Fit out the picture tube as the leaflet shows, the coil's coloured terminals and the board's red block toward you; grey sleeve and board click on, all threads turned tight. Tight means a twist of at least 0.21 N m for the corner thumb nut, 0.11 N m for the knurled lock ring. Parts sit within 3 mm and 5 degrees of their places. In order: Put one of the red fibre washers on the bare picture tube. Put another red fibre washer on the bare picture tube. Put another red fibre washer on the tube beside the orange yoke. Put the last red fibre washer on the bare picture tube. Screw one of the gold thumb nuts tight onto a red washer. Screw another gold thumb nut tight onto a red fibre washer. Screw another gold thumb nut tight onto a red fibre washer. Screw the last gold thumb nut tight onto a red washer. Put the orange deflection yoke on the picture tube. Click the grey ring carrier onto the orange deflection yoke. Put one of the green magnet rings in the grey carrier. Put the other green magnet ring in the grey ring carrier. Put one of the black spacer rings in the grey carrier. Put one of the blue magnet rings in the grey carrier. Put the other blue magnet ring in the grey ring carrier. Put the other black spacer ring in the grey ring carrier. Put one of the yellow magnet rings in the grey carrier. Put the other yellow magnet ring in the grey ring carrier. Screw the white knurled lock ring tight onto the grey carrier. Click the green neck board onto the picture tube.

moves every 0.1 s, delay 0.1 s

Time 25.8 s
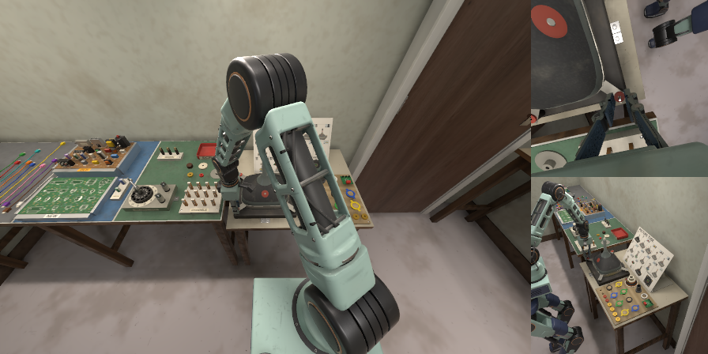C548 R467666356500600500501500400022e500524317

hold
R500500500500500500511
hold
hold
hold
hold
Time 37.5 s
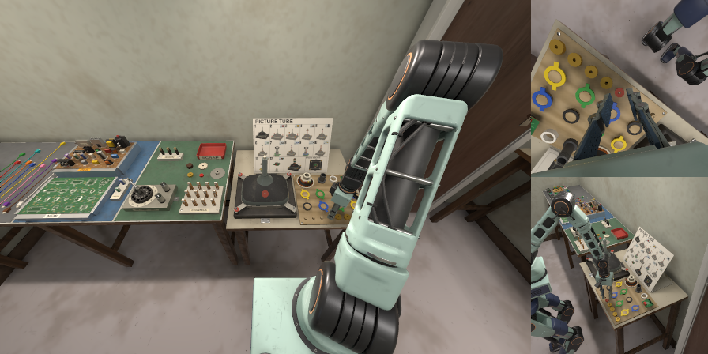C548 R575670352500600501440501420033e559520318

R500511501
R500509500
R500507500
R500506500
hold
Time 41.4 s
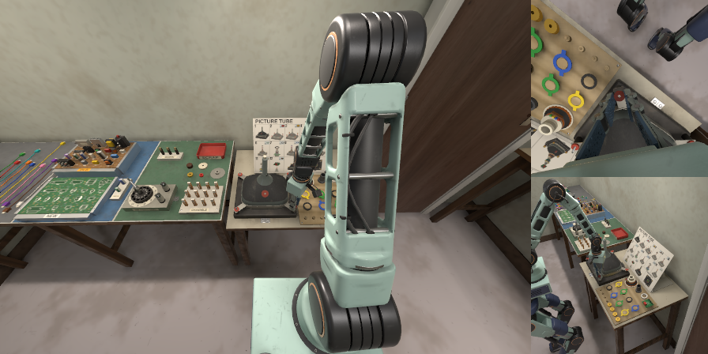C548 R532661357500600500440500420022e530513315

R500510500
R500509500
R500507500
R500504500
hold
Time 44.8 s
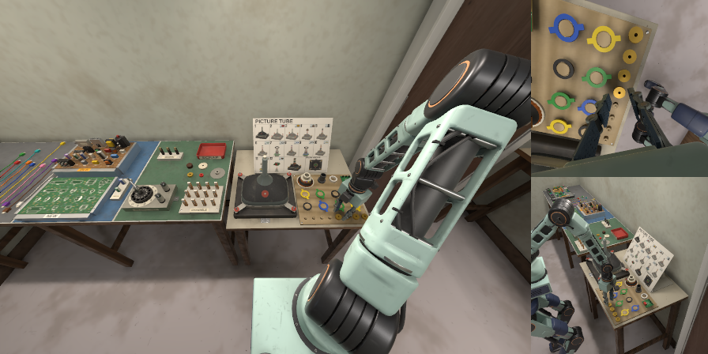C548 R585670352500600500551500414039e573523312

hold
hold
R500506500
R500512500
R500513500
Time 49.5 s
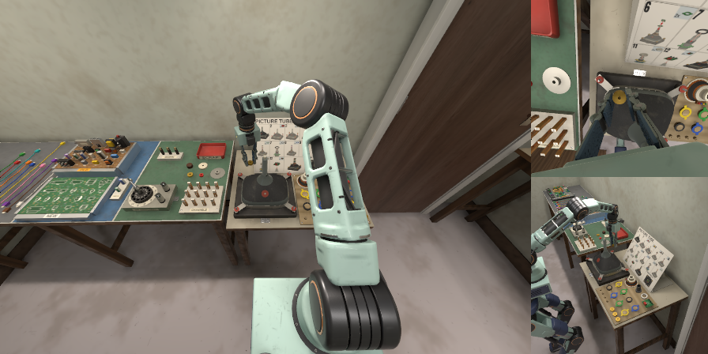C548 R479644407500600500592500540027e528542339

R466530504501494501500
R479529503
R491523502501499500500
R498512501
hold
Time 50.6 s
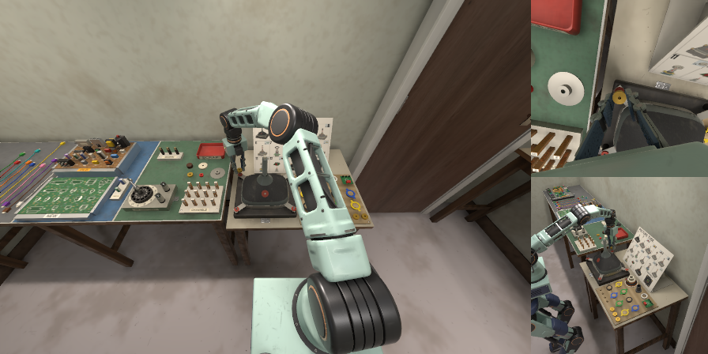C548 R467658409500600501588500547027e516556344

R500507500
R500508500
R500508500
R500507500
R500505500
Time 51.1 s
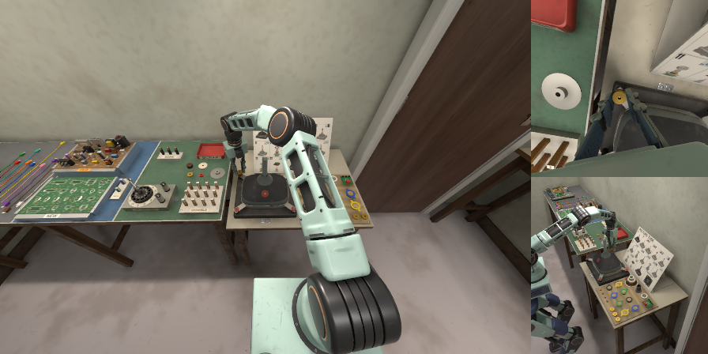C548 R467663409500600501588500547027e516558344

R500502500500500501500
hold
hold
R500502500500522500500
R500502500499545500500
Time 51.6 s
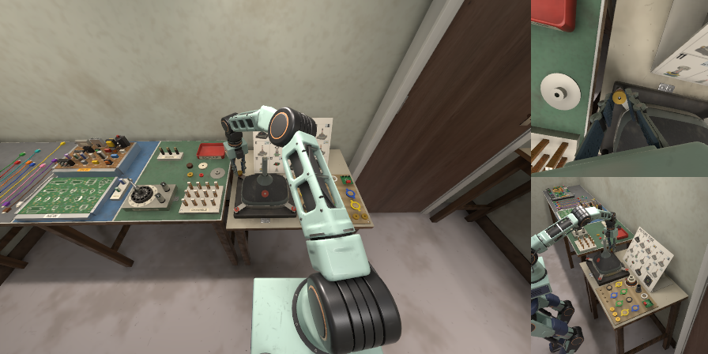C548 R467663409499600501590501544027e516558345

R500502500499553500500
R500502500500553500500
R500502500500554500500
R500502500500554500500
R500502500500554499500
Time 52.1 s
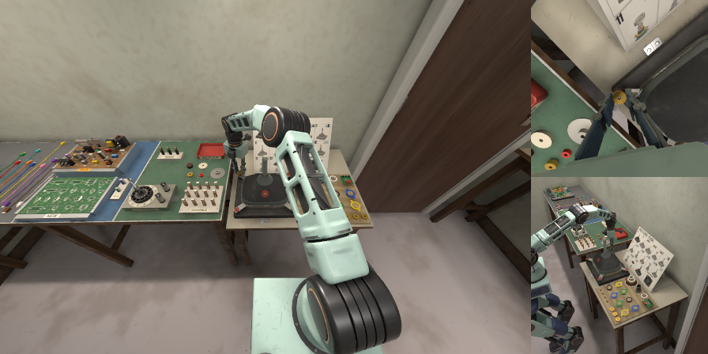C548 R467663409499600500586501449027e512556343

R500502500500554499500
R500502500500555500500
R500502500500554500500
R500502500500555500500
R500502500500554500500
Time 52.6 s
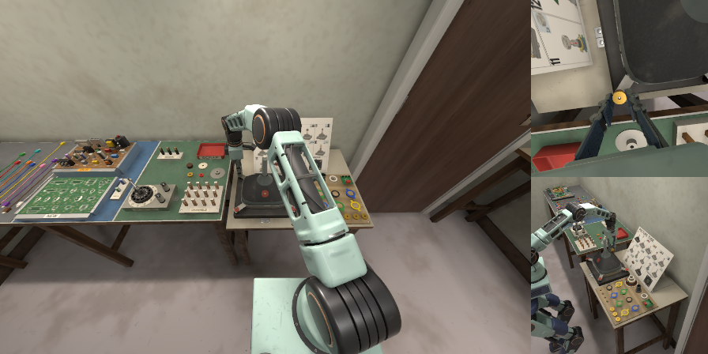C548 R467663409499600501502501400027e506554340

R500502500500554500500
R500502500500554500500
R500502500499554500500
R500502500499553500500
R500502500500554500500
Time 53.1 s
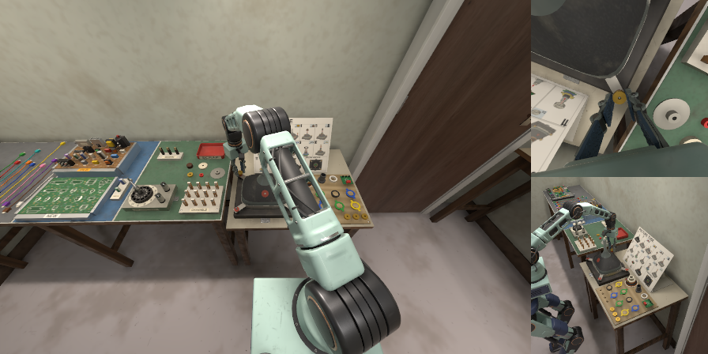C548 R467663409499600500416499445027e500554338

R500502500500554500500
R500502500500554500500
R500502500500554499500
R500502500500554499500
R500502500500555500500
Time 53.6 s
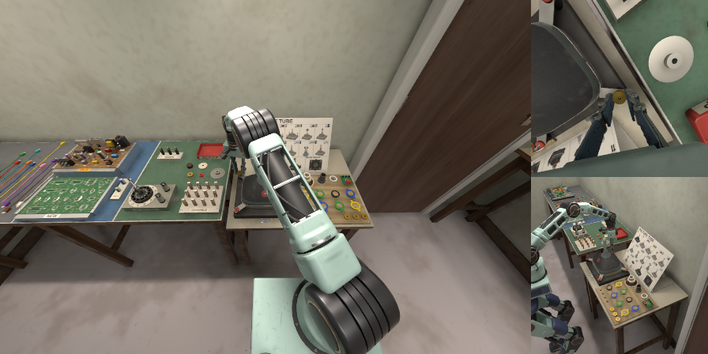C548 R467663409500600500409500542027e494554336

R501502500500553500500
R500502500500554500500
R501502500500554500500
R500502500500554500500
R501502500500554499500
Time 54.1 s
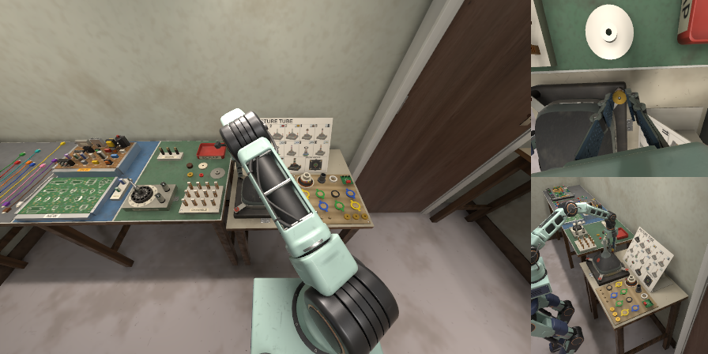C548 R467663409499600500487500599027e489556333

R500502500500554499500
R501502500500554500500
R501502500500554500500
R501502500500554500500
R501502500499550499500
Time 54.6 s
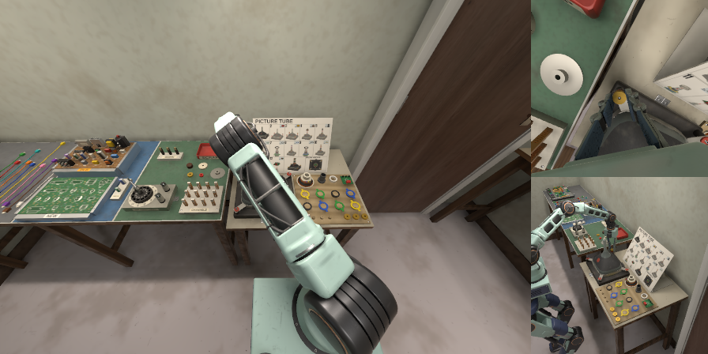C548 R467663409499600500577501563027e484557331

R500502500499531499500
R500502500500512500500
hold
hold
R501502500500500500510
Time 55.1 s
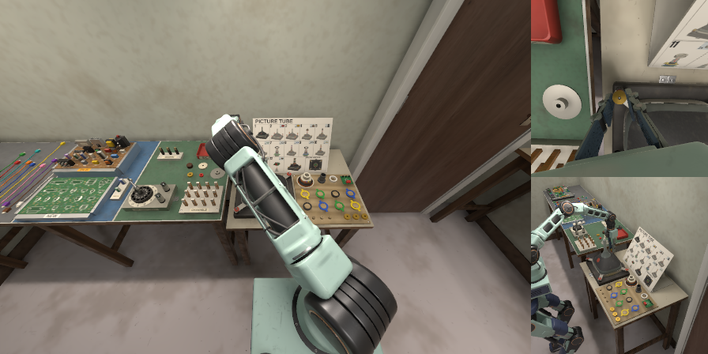C548 R467664409499600500595501530027e482559330

hold
hold
R500500500
R500500500500496500500
R500500500500477500500
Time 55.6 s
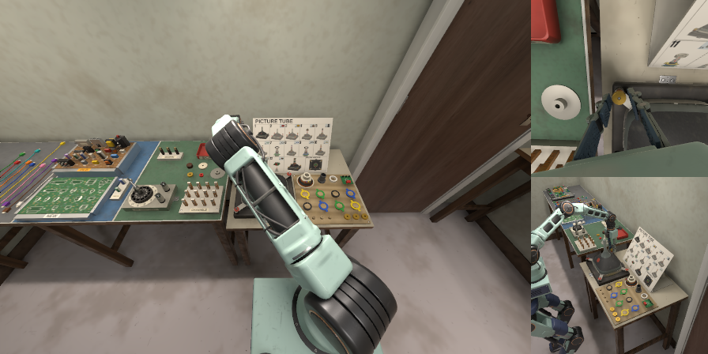C548 R467664409499600500595501531037e482559330

R500500500500457500500
R500500500500448500500
R500499500500447500500
R500499500500447500500
R500500500500447500500e506498504
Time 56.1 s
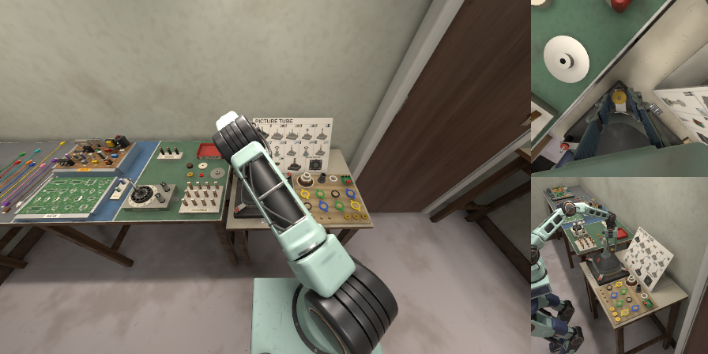C548 R467664409499600500541500591037e486557331

R500500500500446500500
R500500500500446500500
R500500500500447500500
R500500500500447500500
R500500500500448500500
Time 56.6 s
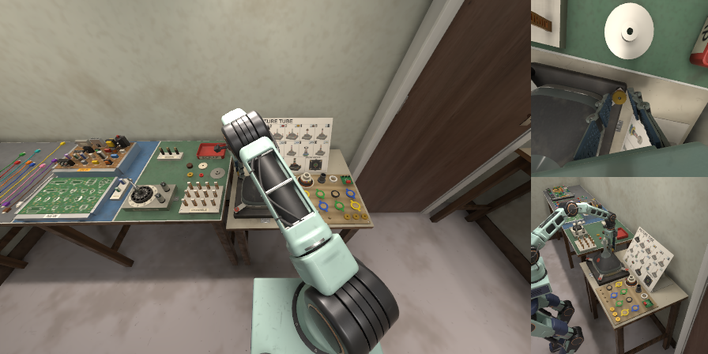C548 R467664409500600500444500583037e490555333

R500500500499447500500
R500500500499446500500
R500500500500447500500
R500499500500447501500
R500500500500447500500
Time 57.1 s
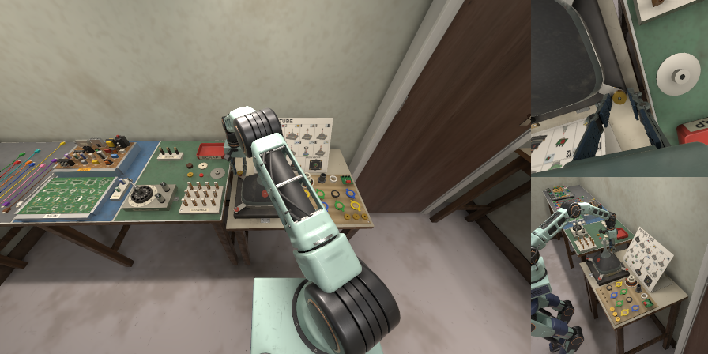C548 R467664409500600500400500497037e496554336

R500500500500446500500
R500500499500447500500
R501500500500446500500
R500500500500447500500
R500500500500446500500
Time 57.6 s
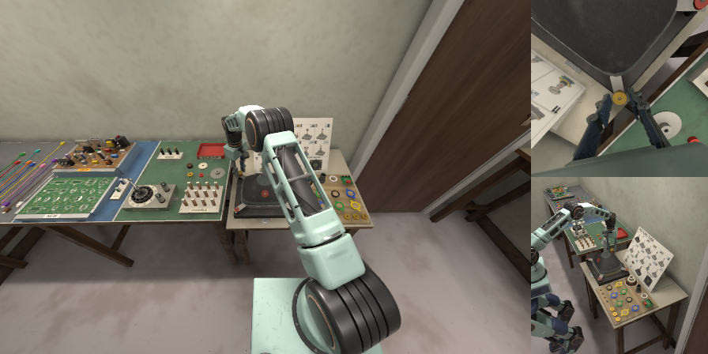C548 R467664409500600501451500413037e502554339

R500500500500447500500
R500500500500447500500
R500500500500447500500
R499500500500446500500
R500500500500447500500
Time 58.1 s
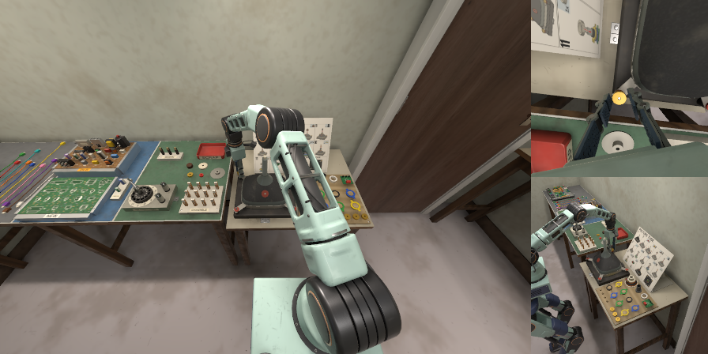C548 R467664409499600501548501412037e508555341

R500500500500446500500
R500500500500447500500
R500500500500446500500
R500499500500447500500
R500500500500446500500
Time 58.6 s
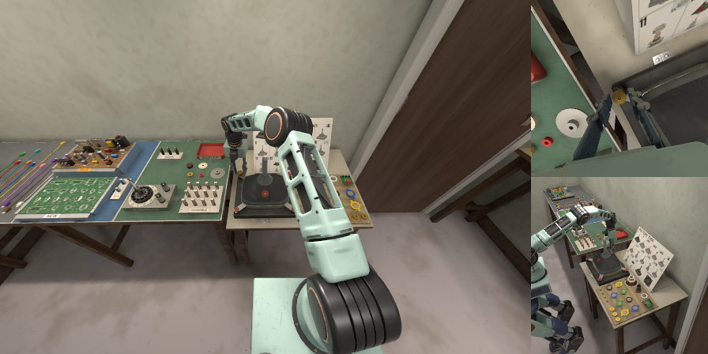C548 R467663409499600501600501494037e514557343

R500500500500451500500
R500500500500469500500
R500500500500489500500
hold
hold
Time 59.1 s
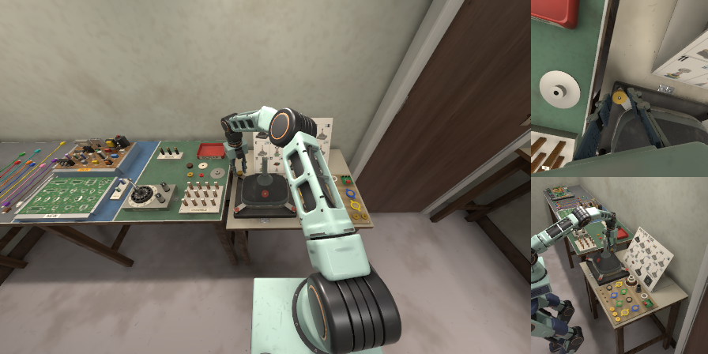C548 R467663409499600500586500550037e517559345

R500500500500501500486
hold
hold
hold
hold
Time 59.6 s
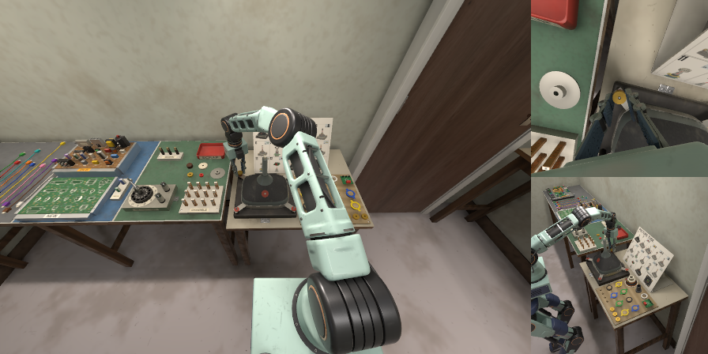C548 R467663409499600500587500550027e517559345

hold
R500500500500504500500
R500500500500522500500
R500500500500542500500
R500500500500552500500
R500500500500553500500
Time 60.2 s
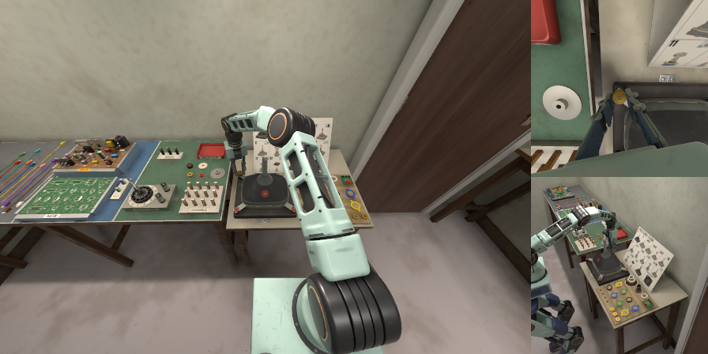C548 R467663409499600500598501519027e515558344

R500500500500554500500
R500500500500554500500
R500500500500553500500
R500500500500554500500
R500500500500554500500
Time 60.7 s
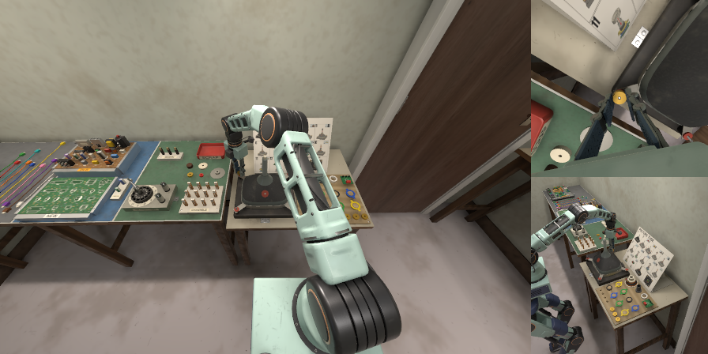C548 R467664409499600500568501427027e510556342

R500500500500553499500
R500500500500554499500
R500500500500554500500
R501500500500553500500
R500500500500553500500
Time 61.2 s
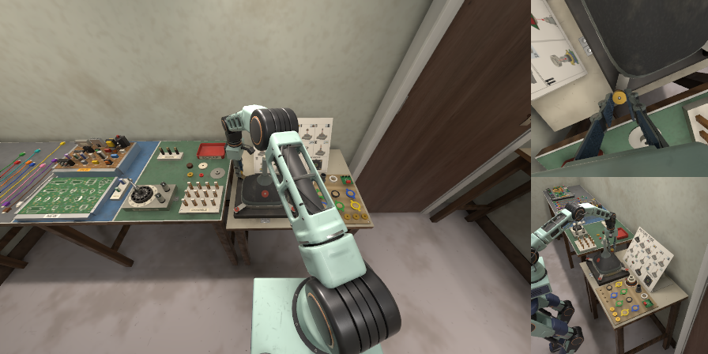C548 R467664409499600500473500404027e504554340

R500500500500553500500
R500500500500554500500
R500500500500553500500
R500500500500553500500
R500500500499553500500
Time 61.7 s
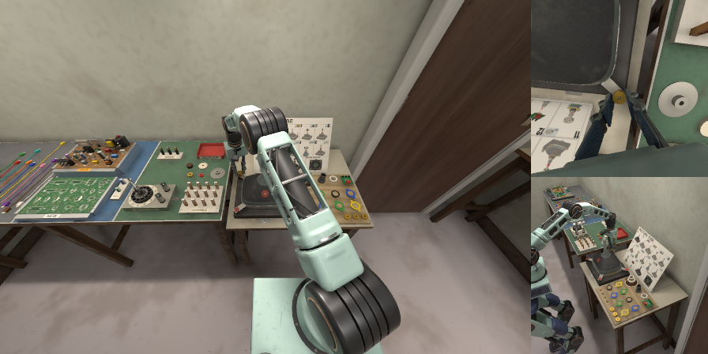C548 R467664409500600500404500472027e498554337

R500500500499553500500
R500500500500554500500
R500500499501553499500
R500501500500553499500
R500501500500554500500
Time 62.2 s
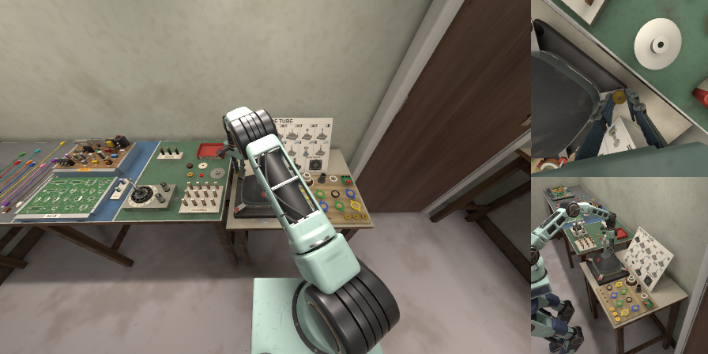C548 R467664409499600500425500566027e493555335

R500501500500554500500
R500501500500554500500
R500501500500553500500
R500501500500554499500
R500501500500554499500
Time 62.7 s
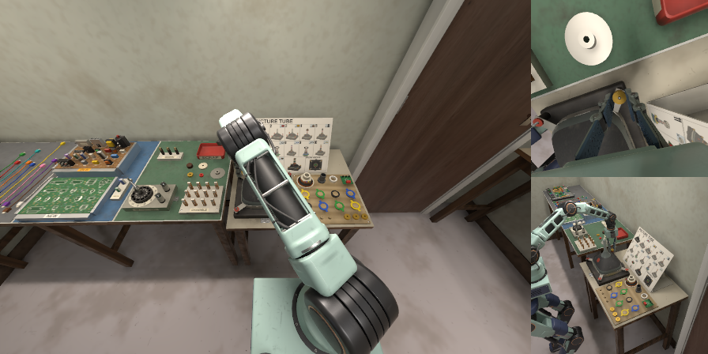C548 R467664409499600500517500598027e487556332

R500501500500553500500
R500501500500554500500e488507494
R500501500500549500500
R500501500500531500500
R500501500500511500500
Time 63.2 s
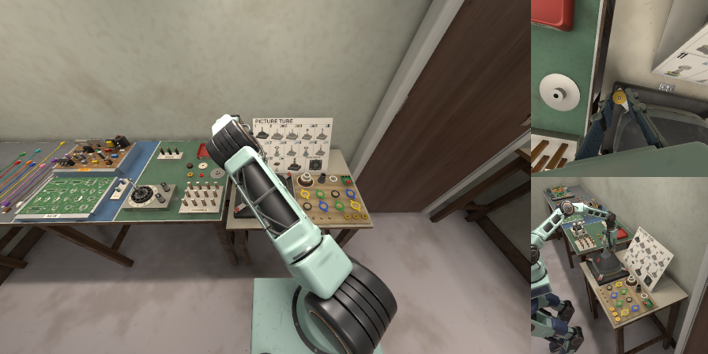C548 R467664409499600500592501539027e482559330

hold
hold
R500501500500499500510
hold
hold
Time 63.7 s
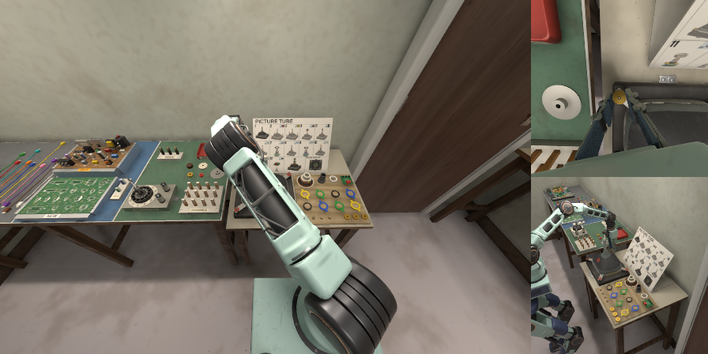C548 R467664409499600500595501530027e481559329

hold
R500499500500497500500
R500499500500478500500
R500500500500457500500
R501500501500448500500
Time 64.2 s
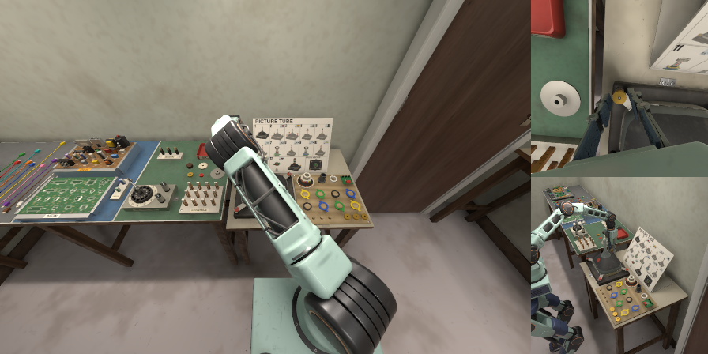C548 R467664409499600500590501543037e482559330

R500499500500446500500
R500499500500447500500
R500500500500447500500
R500501500500447500500
R500500500500447500500
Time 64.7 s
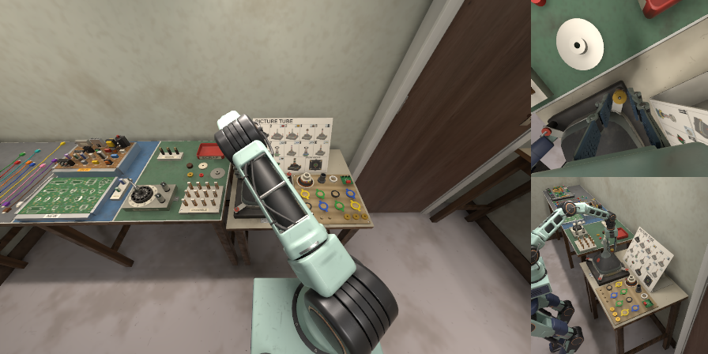C548 R467664409500600500512500599037e487557332

R500499500500447500500
R500500500500446500500
R500501500500446500500
R500500500500447500500
R500499500500447500500
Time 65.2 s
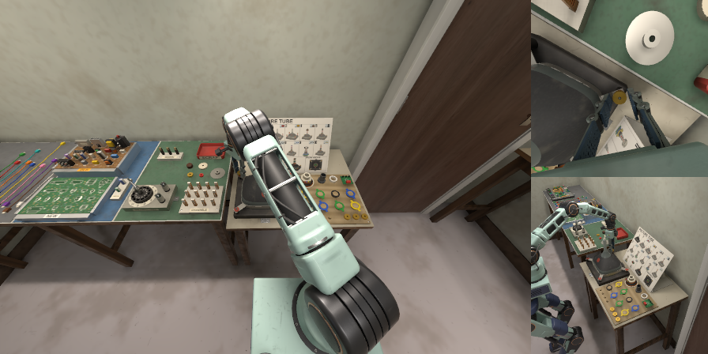C548 R467664409500600500422500563037e492555335

R500500500499447500500
R500500500499447500500
R501500500500447500500
R500500500500446500500
R500500500500446500500
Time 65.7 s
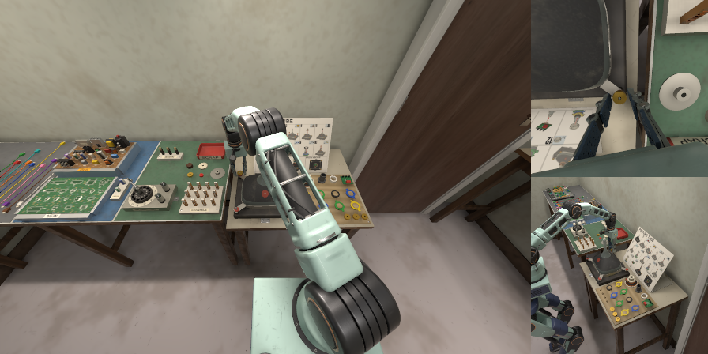C548 R467664409500600500406500467037e498554337

R500500500500447500500
R500500500500447500500
R500500500500447500500
R500500500500447500500
R500500499500447500500
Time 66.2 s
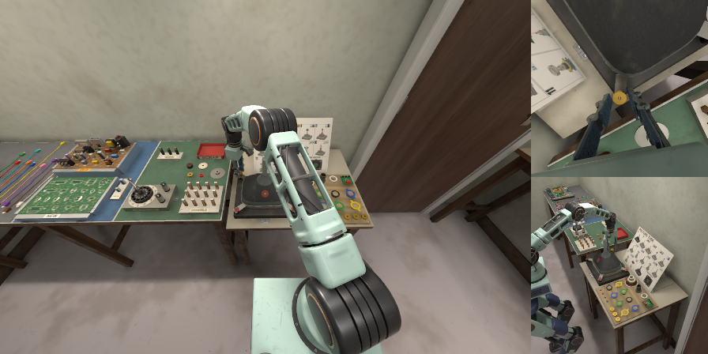C548 R467664409500600501479501402037e504554340

R500500500499447500500
R500500500499446500500
R500500500500446500500
R500500499500447500500
R500500500500447501500
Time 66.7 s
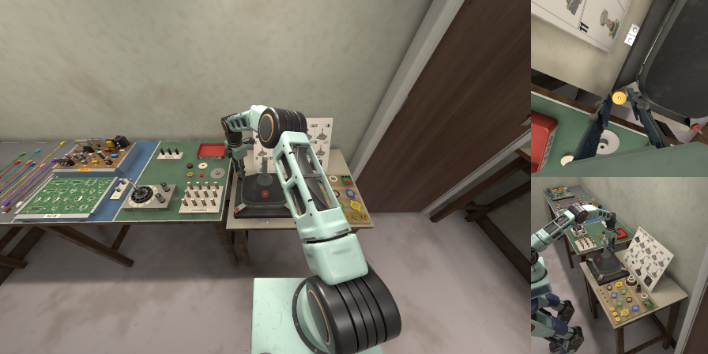C548 R467664409500600500572500431037e510556342

R500500501500447501500
R500500500500447500500
R500501500500447500500
R500501500500451500500
R500500500500469500500
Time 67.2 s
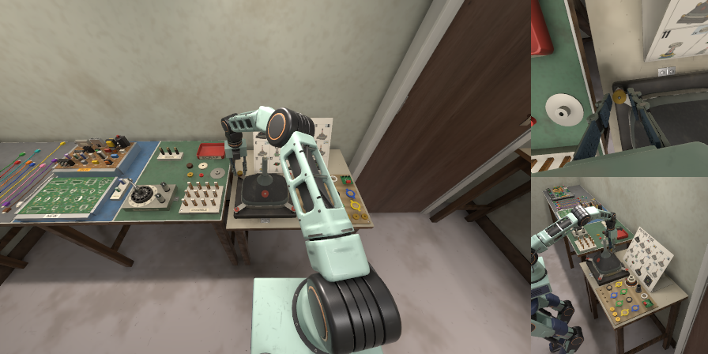C548 R467664409499600500597501524037e516559344

R500500499500489500500
R500500500
hold
R500500500500500500486
hold
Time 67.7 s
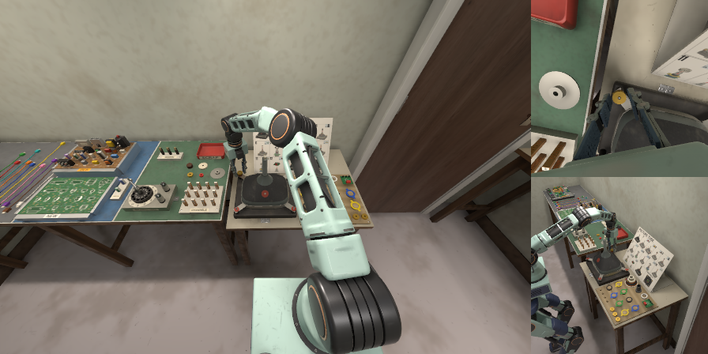C548 R467664409499600500587500550037e517560345

hold
hold
R500500500500504500500
R500500500500523500500
R500500500500543500500
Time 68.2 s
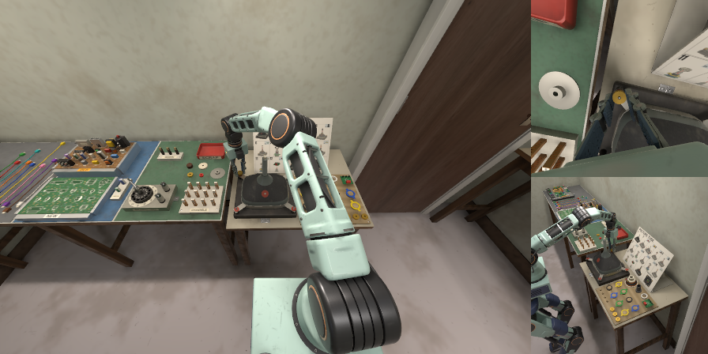C548 R467664409499600500588500548027e517559345

R500500500500552500500
R500500500500552500500
R500500500500553500500
R500500500500553500500
R500500500500554499500
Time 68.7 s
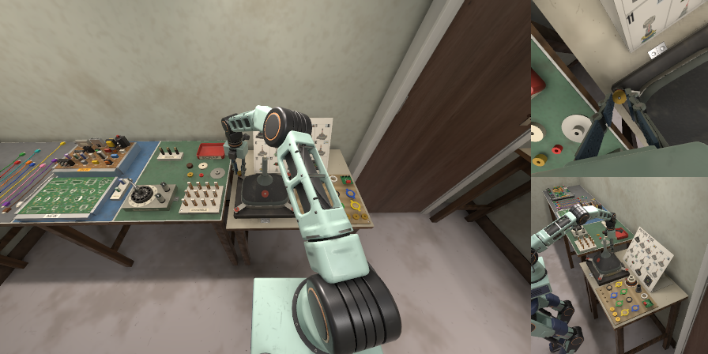C548 R467664409499600500592501460027e512557343

R501500500500554499500
R501500500500553500500
R501500500500553500500
R501500500500553499500
R501500500499553499500
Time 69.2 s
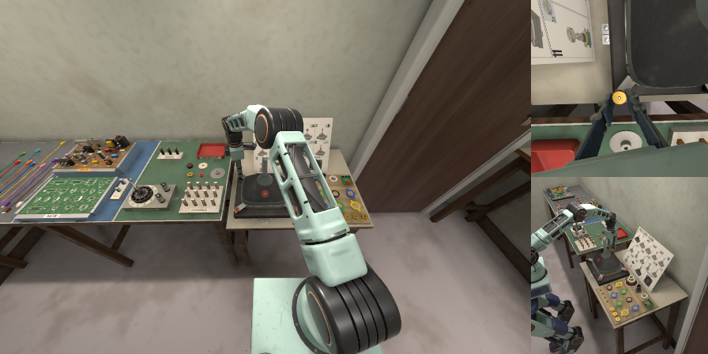C548 R467664409499600501503501400027e505554340

R501500500499553500500
R501500500500554500500
R501500499500553499500
R501500499500554499500
R501500499500553499500
